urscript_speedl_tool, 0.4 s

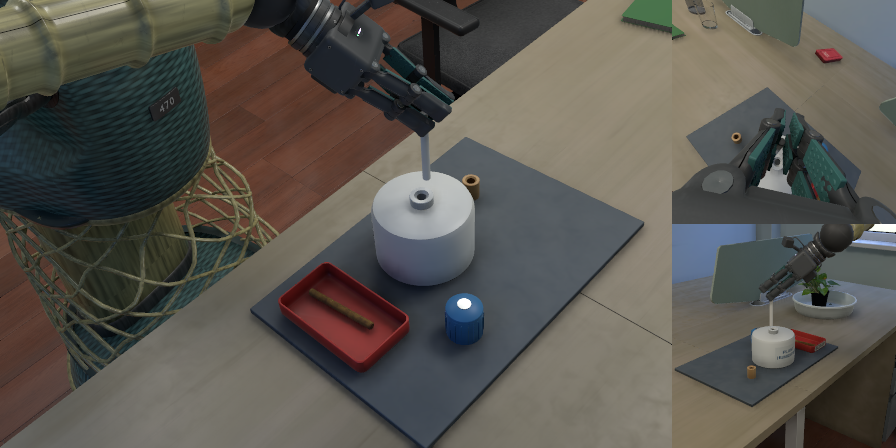R 38 542 724, 73 66 -18, -24 1 -97, 9. Camera 774, -9 70 71, 99 12 0

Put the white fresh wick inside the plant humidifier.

speedl(in_tool([-0.018, 0.032, -0.002, -0.03, 0.00, 0.03]), a=5)
rq_move(237)
